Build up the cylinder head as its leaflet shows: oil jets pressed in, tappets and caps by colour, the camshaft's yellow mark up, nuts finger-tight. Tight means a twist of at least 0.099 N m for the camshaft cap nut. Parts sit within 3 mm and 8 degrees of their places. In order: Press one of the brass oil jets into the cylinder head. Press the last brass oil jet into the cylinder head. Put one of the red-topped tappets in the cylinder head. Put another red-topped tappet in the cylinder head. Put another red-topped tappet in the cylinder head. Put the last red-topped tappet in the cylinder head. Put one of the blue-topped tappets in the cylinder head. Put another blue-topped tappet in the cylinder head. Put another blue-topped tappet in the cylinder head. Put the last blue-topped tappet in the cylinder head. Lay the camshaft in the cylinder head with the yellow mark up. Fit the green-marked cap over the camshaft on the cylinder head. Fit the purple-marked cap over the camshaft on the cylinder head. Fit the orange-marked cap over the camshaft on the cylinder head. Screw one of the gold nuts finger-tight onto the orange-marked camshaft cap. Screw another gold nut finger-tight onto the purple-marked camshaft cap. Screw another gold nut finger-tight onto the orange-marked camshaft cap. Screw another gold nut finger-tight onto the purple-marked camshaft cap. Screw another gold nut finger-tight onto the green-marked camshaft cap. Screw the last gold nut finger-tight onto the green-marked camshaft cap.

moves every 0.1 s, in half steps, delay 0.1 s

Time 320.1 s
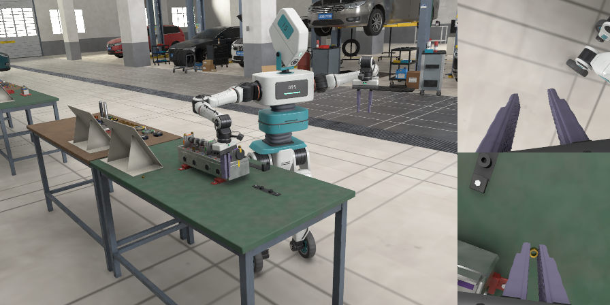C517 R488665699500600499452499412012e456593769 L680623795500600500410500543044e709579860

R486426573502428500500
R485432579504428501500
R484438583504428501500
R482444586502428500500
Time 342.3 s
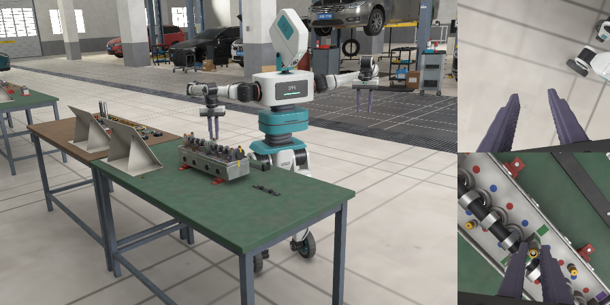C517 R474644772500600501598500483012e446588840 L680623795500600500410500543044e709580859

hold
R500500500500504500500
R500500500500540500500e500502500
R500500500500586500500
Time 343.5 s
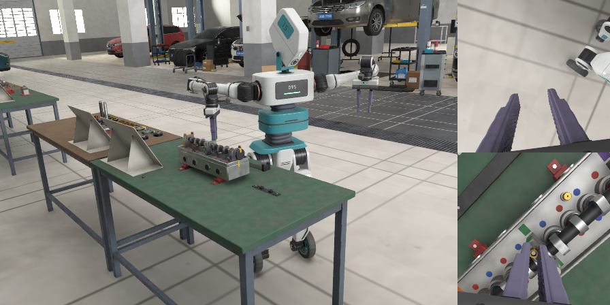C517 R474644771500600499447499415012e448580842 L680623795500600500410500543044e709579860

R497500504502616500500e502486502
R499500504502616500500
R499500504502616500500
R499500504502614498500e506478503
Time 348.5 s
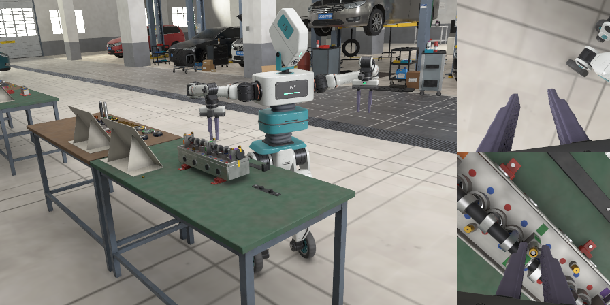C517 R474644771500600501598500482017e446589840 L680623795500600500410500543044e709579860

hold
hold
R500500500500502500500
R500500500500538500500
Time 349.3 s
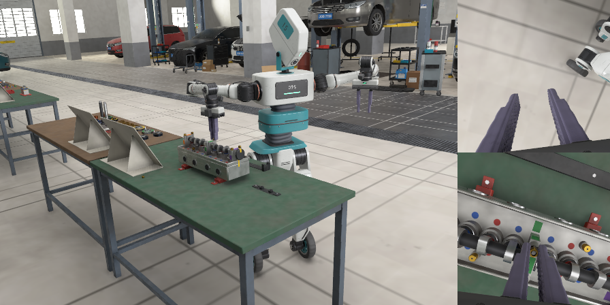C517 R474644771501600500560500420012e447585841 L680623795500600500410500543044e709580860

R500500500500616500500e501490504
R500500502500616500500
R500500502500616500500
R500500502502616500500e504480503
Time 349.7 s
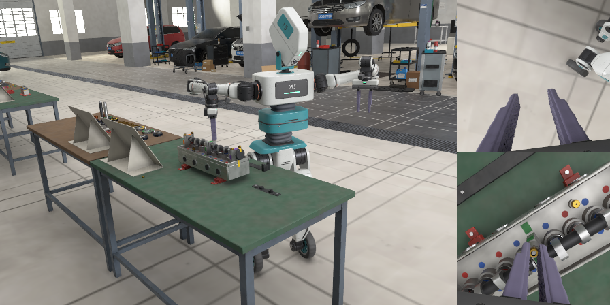C517 R474644771500600499476499403012e448581842 L680623795500600500410500543044e710579860

R500500502502616500500
R500500502502616500500e502482500
R499500504502616498500
R499500504502616498500e504480503
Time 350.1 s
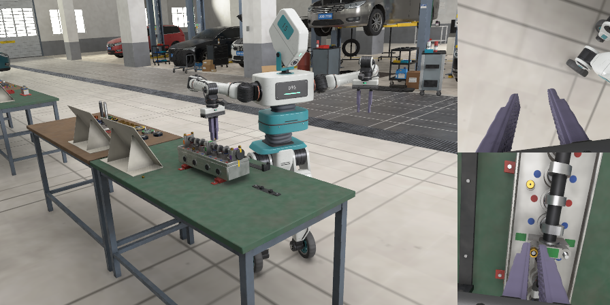C517 R474644771500600499410500456012e448577842 L680623795500600500410500543044e709579859

R499500504502616500500
R501500504502616500500e502482500
R501500504502616498500
R501500504502616498500
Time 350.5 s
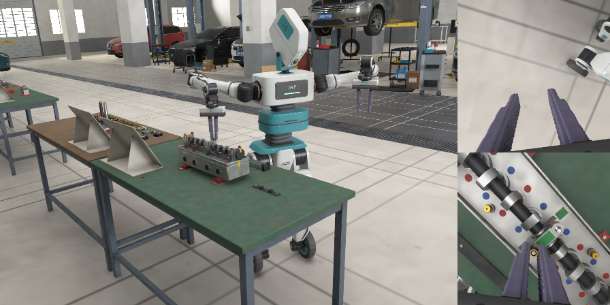C517 R474644771499600499414500551012e449573842 L680623795500600500410500543044e709579860

R501500504500616498500e508478501
R501500504500616498500
R503500505502616498500
R503500505502616498500e507474497
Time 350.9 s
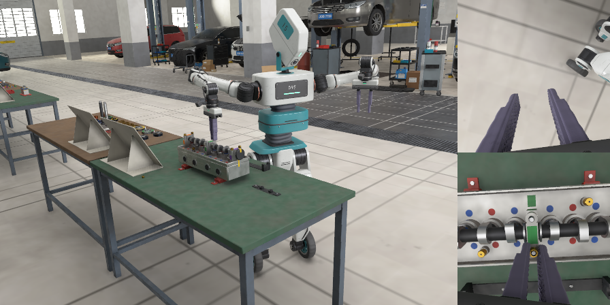C517 R474644771499600500473500596012e451567842 L680623795500600500410500543044e709579860

R504500503500612498500
R504500503500576498500
R502500502502532500500
R502500502502510500500
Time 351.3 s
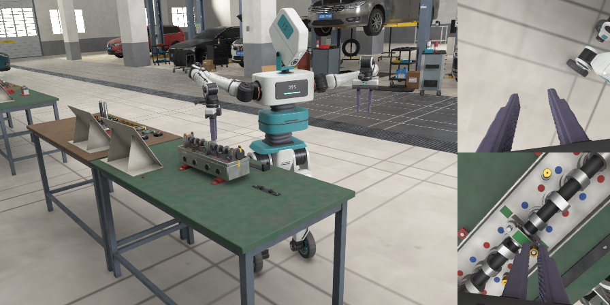C517 R474644771499600500527500596013e452563841 L680623795500600500410500543044e709579860

hold
hold
R502500502500502498510
R502500502500502498508
hold
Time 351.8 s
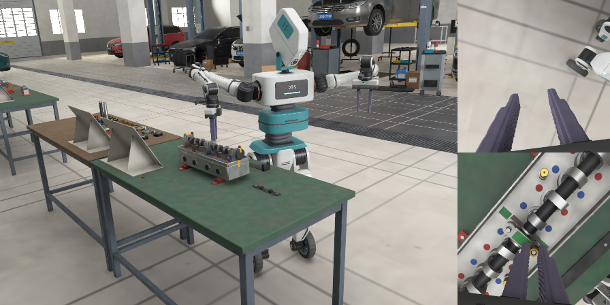C517 R474644771499600500529500596013e452563841 L680623795500600500410500543044e709579860

hold
R500500500500500500500
R496486499
R488468498e499514508
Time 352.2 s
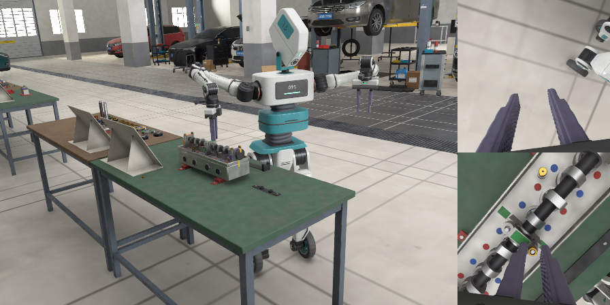C517 R474644771500600500529500596021e452563842 L680623795500600500410500543044e710579860

R457468492500502502500e493532507
R421480485501504504503e492524499
R402492480503506507500e494506489
R396498481505508511505e495494481
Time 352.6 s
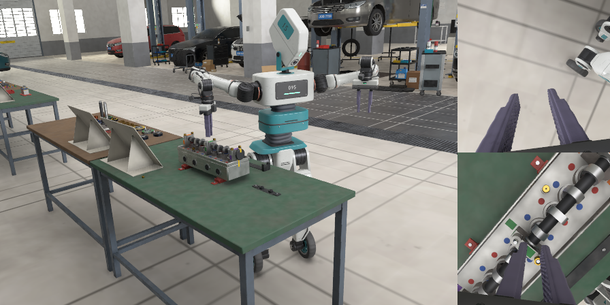C517 R459638769497600501532500595021e451567842 L680623795500600500410500543044e709579860

R394500481504510513500e494492475
R394500481504512515503e492494471
R394502481504512515500
R394506481504510513503
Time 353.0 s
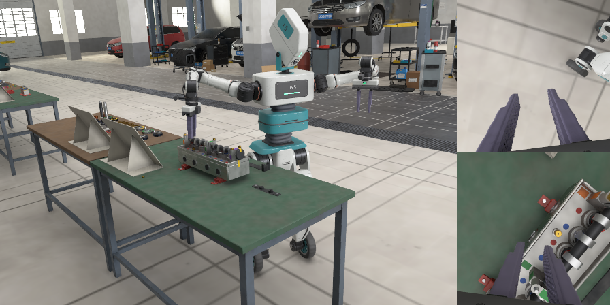C517 R436638765489599505540499592029e449566836 L680623795500600500410500543044e709579860

R394510481504510513500
R396516481504510515500
R398524481506510515500
R398532479506510513500
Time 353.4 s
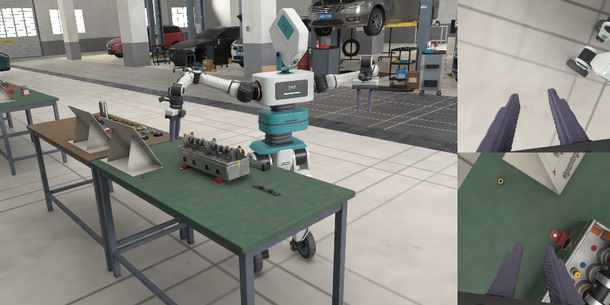C517 R416641762482598510546499589032e446567826 L680623795500600500410500543044e709579860

R400538482504510513500
R404544482504510515503
R407550485506510515500
R411556483506510513500
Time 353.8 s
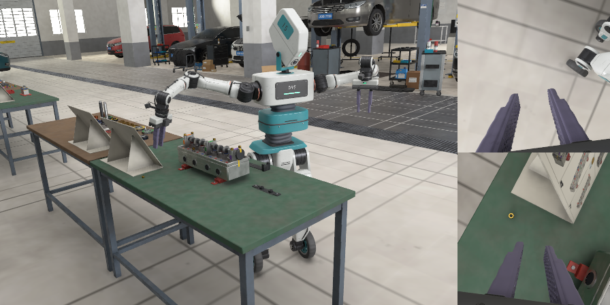C517 R393651758475595517554499584035e444573812 L680623795500600500410500543044e709579860

R417564484506510513500
R429572486506510513500
R449578491504510513500
R470578496505508511500
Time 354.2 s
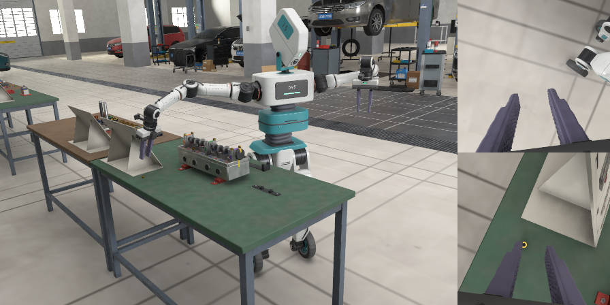C517 R379664756470593523560499580035e445584795 L680623795500600500410500543044e709579860

R486564498503504508500
R494544497
R498522500
hold
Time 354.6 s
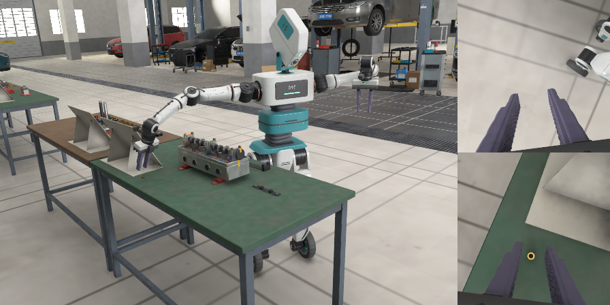C517 R376676756467591526563500578035e446589790 L680623795500600500410500543044e709579860

hold
R500510498500496500500
R500522498502492500495
R501534496502488500500
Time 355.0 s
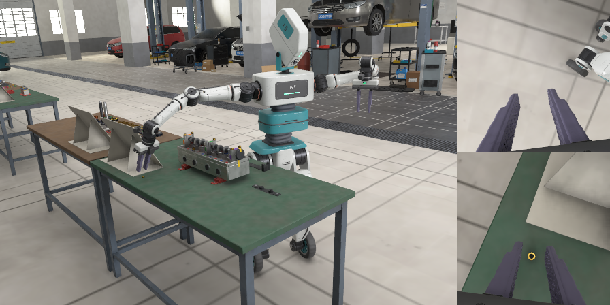C517 R376678756467591525561500579035e446589789 L680623795500600500410500543044e709579860

R501538496500488500489
R500532498
R500520500500498500500
R500510500
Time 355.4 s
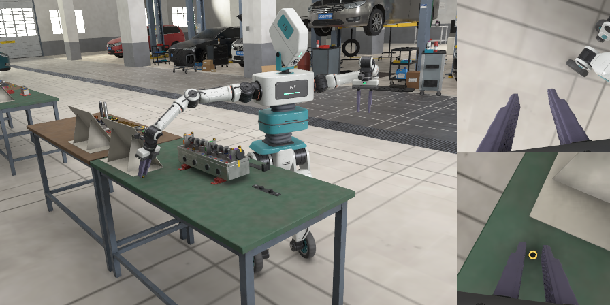C517 R376685755465591524556500583024e447591787 L680623795500600500410500543044e709579860

hold
R500500500
R500500500500500500476
hold
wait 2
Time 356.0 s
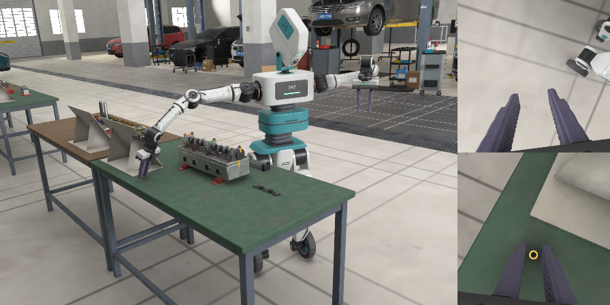C517 R376686755465591524556500583024e447591787 L680623795500600500410500543044e709579860

hold
hold
hold
hold
R500480500
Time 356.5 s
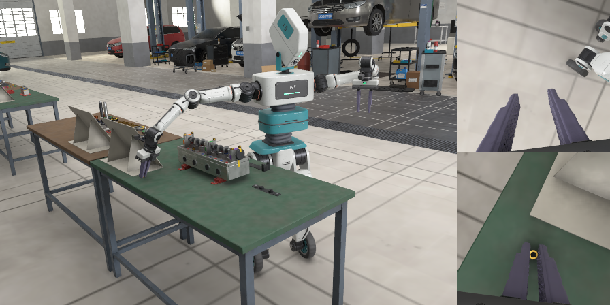C517 R376686755465591524556500583012e447591787 L680623795500600500410500543044e709579860

R502458500500492500500
R507444497500466500500
R511440495500438500500
R521438493500422498500e489432602
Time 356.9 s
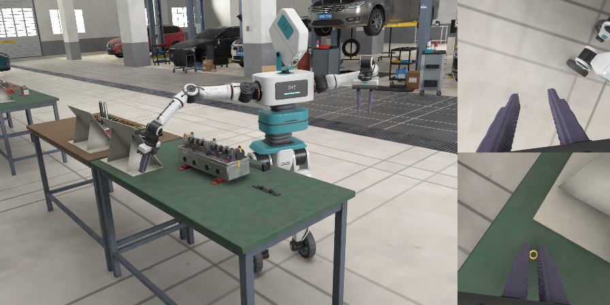C517 R377675755459590515533500594012e444580799 L680623795500600500410500543044e709579860

R535438495500416498500
R547442495500412498500
R553446496500412498500
R559450496500412498500
